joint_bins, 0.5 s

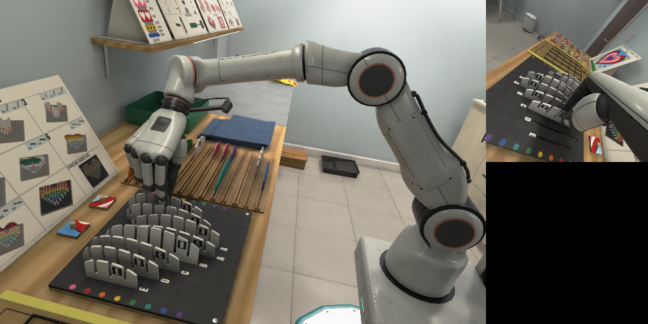R joints 3 35 70 13 96 -129, 680 123 895, -2 8 -100, 4 100 8, 0, tips 22 56 177, 24 75 178, 9 64 89, -14 61 79, -31 60 72. Torso joints 354. Base. Camera 407 641 1302, 17 -87 -46, -96 -25 12

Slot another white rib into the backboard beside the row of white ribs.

128 123 139 135 117 125 0 128 128 128 128 128 128 128 128 128 128 128 128 128 128 128 128 128 128 128
